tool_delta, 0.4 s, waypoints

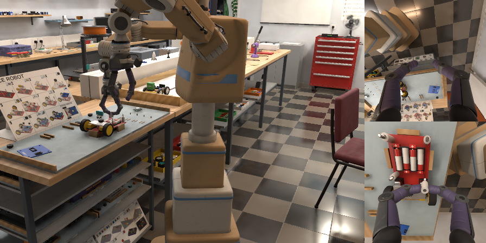R -323 491 1546, 2 100 -1, 89 -2 -45, 9, tips 0 -14 130, 0 12 131. L -190 287 1094, 0 100 1, -58 1 -81, 31, tips 0 24 146, 0 -23 147. Base. Camera 588, 0 32 95, 100 -2 0

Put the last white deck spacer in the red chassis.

R502501510499500500491t500503499i500495498 L500500500500500500501t500500500i500500500 B500500500
